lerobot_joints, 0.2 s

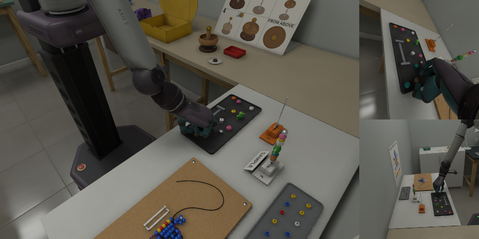R joints 17 64 9 90 -102 -23 50, 599 2 18, 0 0 -100, 74 67 0, 13, tips 17 27 106, 17 67 108, 6 44 75, -10 40 66, -22 39 60. Torso joints 767. Camera 842 -355 477, -48 55 -68, 78 63 -4
{"j1.pos": 17.3, "j2.pos": 63.9, "j3.pos": 9.2, "j4.pos": 89.8, "j5.pos": -101.6, "j6.pos": -22.6, "j7.pos": 50.2, "grip.pos": 13, "thumb_x.pos": 17.1, "thumb_y.pos": 27.4, "thumb_z.pos": 106.4, "index_x.pos": 17.3, "index_y.pos": 66.7, "index_z.pos": 107.7, "middle_x.pos": 6.5, "middle_y.pos": 43.5, "middle_z.pos": 74.6, "ring_x.pos": -9.8, "ring_y.pos": 40.2, "ring_z.pos": 66.4, "little_x.pos": -21.6, "little_y.pos": 39.1, "little_z.pos": 59.7, "t1.pos": 766.7}

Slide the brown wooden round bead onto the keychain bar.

{"j1.pos": 17.8, "j2.pos": 65.8, "j3.pos": 9.9, "j4.pos": 88.9, "j5.pos": -100.4, "j6.pos": -22.0, "j7.pos": 48.0, "grip.pos": 13, "thumb_x.pos": 17.1, "thumb_y.pos": 27.2, "thumb_z.pos": 106.5, "index_x.pos": 16.8, "index_y.pos": 66.7, "index_z.pos": 107.7, "middle_x.pos": 6.5, "middle_y.pos": 43.5, "middle_z.pos": 74.8, "ring_x.pos": -9.8, "ring_y.pos": 40.2, "ring_z.pos": 66.5, "little_x.pos": -21.4, "little_y.pos": 39.1, "little_z.pos": 59.8, "t1.pos": 766.7}
